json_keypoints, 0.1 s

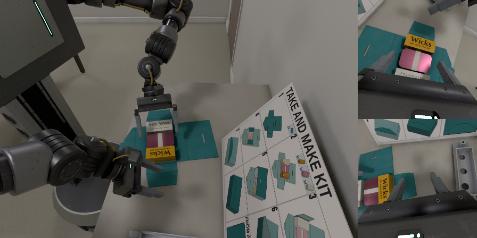R 576 -106 856, 57 35 -74, 53 -85 0, 64. L 483 58 838, 39 -56 -73, -82 -58 1, 110. Camera 766 -302 1397, -33 58 -74, 90 44 -5
{"right": {"points": [507.2, -148.0, 945.0, 553.9, -69.8, 856.2, 598.2, -141.4, 856.4]}, "left": {"points": [436.6, 125.4, 925.5, 430.0, 20.4, 838.5, 536.3, 95.3, 837.2]}}

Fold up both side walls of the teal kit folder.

{"right": {"points": [507.1, -147.7, 945.1, 553.8, -69.6, 856.3, 598.1, -141.2, 856.6]}, "left": {"points": [422.5, 132.9, 937.5, 428.6, 28.7, 849.6, 520.3, 120.6, 843.1]}}
